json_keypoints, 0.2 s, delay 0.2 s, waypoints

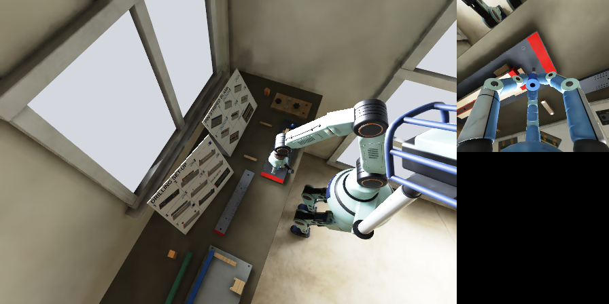R 368 79 80, -1 -1 -100, 87 50 -1, 18, tips 0 -17 146, 15 8 146, -14 8 146. Base. Camera 343 646 1238, 23 -42 -88, -90 -43 -3
{"arm": {"points": [369.2, 79.7, 200.1, 351.7, 69.4, 80.3, 384.4, 88.3, 79.9], "thumb": [0.0, -17.3, 146.2], "index": [15.5, 7.8, 146.1], "middle": [-14.1, 7.8, 146.0]}, "base": [0.0, 0.0, 0.000]}

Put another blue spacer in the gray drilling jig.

{"arm": {"points": [369.7, 81.8, 197.2, 359.0, 75.4, 77.3, 378.6, 87.0, 77.1], "thumb": [0.0, -7.3, 141.5], "index": [5.2, 1.0, 140.5], "middle": [-3.8, 1.0, 140.2]}, "base": [0.0, -0.2, 0.000]}
